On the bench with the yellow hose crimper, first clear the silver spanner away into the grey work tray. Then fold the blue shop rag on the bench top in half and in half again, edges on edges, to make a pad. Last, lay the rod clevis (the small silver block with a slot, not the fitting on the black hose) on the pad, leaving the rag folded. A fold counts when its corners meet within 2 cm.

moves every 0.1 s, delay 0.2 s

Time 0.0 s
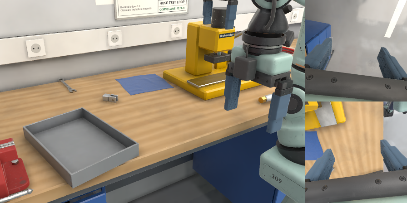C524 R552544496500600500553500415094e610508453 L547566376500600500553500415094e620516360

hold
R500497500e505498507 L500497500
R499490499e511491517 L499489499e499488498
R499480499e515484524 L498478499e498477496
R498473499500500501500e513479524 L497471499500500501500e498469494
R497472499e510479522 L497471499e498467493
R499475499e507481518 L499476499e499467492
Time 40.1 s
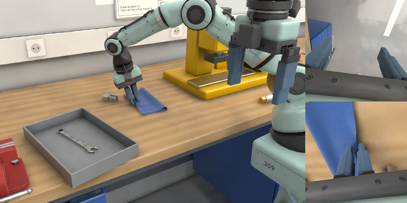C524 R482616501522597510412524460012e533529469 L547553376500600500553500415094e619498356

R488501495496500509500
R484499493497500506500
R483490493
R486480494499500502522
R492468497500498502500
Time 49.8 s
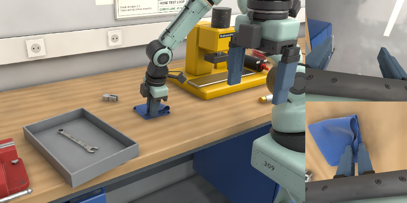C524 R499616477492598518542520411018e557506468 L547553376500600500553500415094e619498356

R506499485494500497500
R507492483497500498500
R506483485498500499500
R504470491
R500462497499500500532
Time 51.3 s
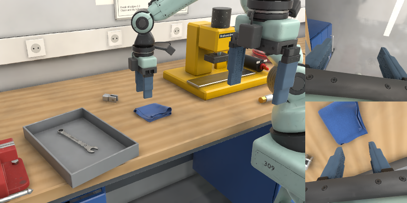C524 R492595473500600500543500410050e560505469 L547553376500600500553500415094e619498356

R503506501500508500460
R505511503500513500467
R507514503500517500500
R507516504500520500500
R508517504500521500500
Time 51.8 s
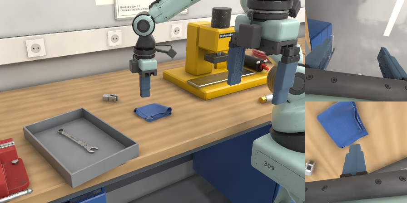C524 R494598474500600500532500405000e560505469 L547553376500600500553500415094e619498356

R507517505500522500500
R508518505500522500500
R508518505500522500500
R508518504500521500500
R507518503500518500500
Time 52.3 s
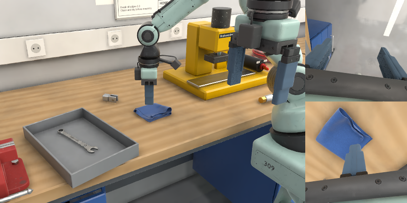C524 R497606476500600500498500400000e559505470 L547553376500600500553500415094e619498356

R505519502500514500500
R502518498500508500500
R499515495
R497509490e495504502
R497504487
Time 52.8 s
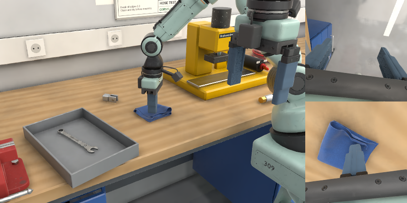C524 R499614477500600500476500403000e556507470 L547553376500600500553500415094e619498356

R496501485
R496500485
R496502486
R498503490
R499503494
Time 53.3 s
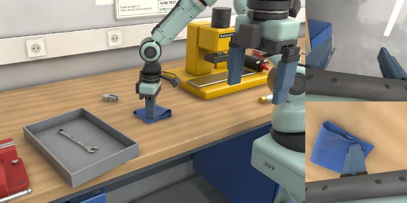C524 R498616470500600500475500403000e554508470 L547553376500600500553500415094e619498356

R500500498
R500494500
R499486500500500500540
R497476502500500500540
R496469504500500500540
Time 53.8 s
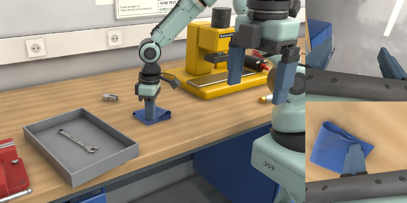C524 R497615469500600500475500403000e554508469 L547553376500600500553500415094e619498356

R494465507
R492465508
R492470508
R493477506
R496487503
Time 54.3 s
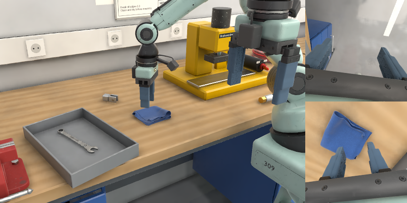C524 R495601471500600500475500403045e559505469 L547553376500600500553500415094e619498356

hold
hold
hold
R502508497500500500460
R504516492500500500460
R507525487500500500465
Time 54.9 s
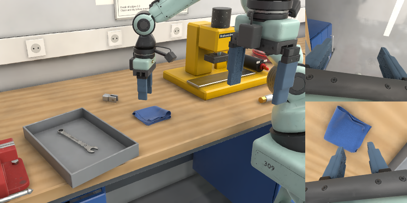C524 R493596472500600500475500403045e560505469 L547553376500600500553500415094e619498356

R507530484
R506532484
R505530486
R502523490
R500517493
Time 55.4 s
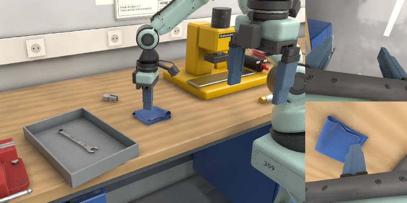C524 R496607467500600500475500403000e557506468 L547553376500600500553500415094e619498356

R498512495
R499510495
R499508497
R500506498
R500504500
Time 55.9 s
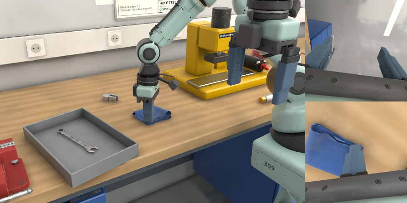C524 R496616463500600500475500403000e553508468 L547553376500600500553500415094e619498356

hold
hold
R500501500
R500493500
R499483501500500500540
R493471506500500500540
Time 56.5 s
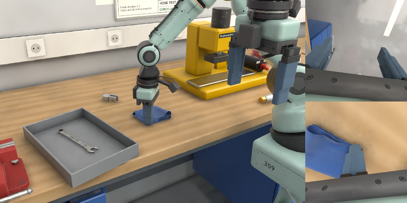C524 R496617463500600500475500403000e552509467 L547553376500600500553500415094e619498356

R488465510500500500531
R485468513
R487476511
R492487507
R497494503
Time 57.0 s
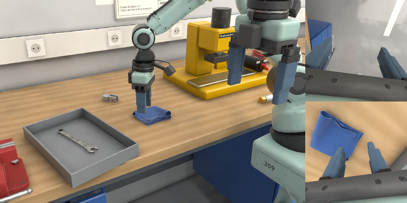C524 R492604466500600500475500403046e556507468 L547553376500600500553500415094e619498356

hold
hold
hold
R494500508500500501500
R487500517
R477500530500501501500
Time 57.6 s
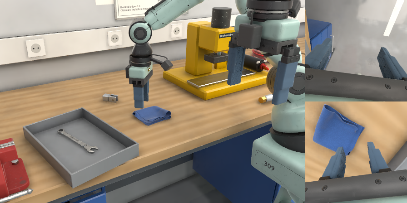C524 R491601467500600500475500403046e556507468 L547553376500600500553500415094e619498356

R471500539500501501500
R466500545
R464499548501500502500
R463499549501500502500
R464499549501501502500
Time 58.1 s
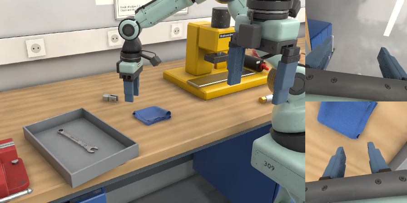C524 R480601481499600500475500403046e549513470 L547553376500600500553500415094e619498356

R465499548501501502500
R466499545
R472499536501500502500
R480499526
R489499514
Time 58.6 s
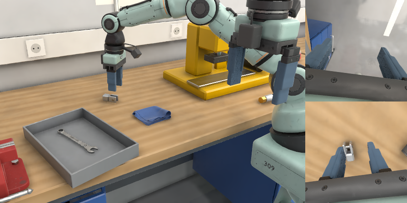C524 R464601502497600501474500403046e535530476 L547553376500600500553500415094e619498356

hold
R499499501500500501500
hold
hold
R499510500500503500500
